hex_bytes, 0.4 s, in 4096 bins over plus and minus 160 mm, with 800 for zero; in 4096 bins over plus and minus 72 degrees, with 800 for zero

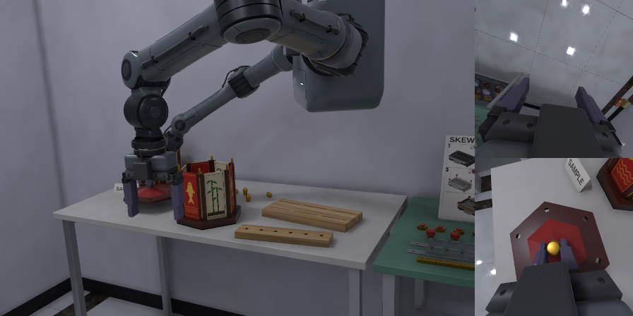R -371 527 1928, -50 82 27, 47 0 88, 27. L -186 331 980, 0 100 0, -95 0 32, 94. Base. Camera 628, -1 23 97, 100 5 0

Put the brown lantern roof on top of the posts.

9ED78743C869802768FFF800800800800800800000800800800
